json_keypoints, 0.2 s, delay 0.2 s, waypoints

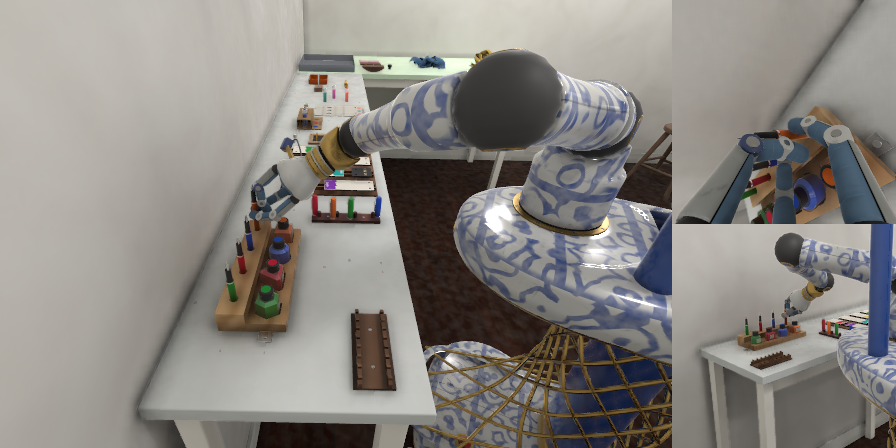R 599 213 90, 70 42 -58, -52 -26 -81, 16, tips 0 20 122, 13 6 145, -11 7 145. Base. Camera 193 695 471, 35 -75 -56, -90 -43 2
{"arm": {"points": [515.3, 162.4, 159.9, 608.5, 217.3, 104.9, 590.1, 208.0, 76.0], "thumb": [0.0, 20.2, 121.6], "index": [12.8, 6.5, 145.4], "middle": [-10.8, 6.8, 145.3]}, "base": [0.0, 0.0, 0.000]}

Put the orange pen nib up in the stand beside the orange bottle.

{"arm": {"points": [515.6, 162.3, 140.7, 604.8, 215.8, 79.9, 593.8, 210.2, 62.5], "thumb": [0.0, 20.0, 121.1], "index": [7.8, 6.1, 143.4], "middle": [-6.0, 6.1, 143.7]}, "base": [0.5, 0.4, 0.000]}
